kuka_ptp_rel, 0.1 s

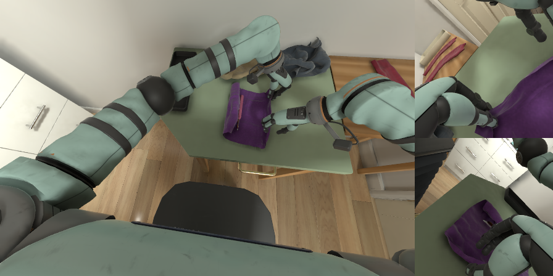R joints 43 70 -29 133 109 -76 2, 396 -159 803, -1 0 -100, 16 99 0, 23, tips 13 22 104, 18 57 105, 4 57 105. L joints 85 8 -47 64 100 -87 -9, 529 -158 798, 0 3 -100, 9 100 3, 0, tips 14 -35 106, 19 -45 106, 3 -39 105. Torso joints 131. Base. Camera 205 8 1207, 33 8 -94, 13 -99 -4

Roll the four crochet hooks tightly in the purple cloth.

R: GRIP(22.9)
L: PTP_REL {A1 0.26, A2 0.29, A3 0.13, A4 0.42, A5 0.40, A6 -0.43, A7 0.49}
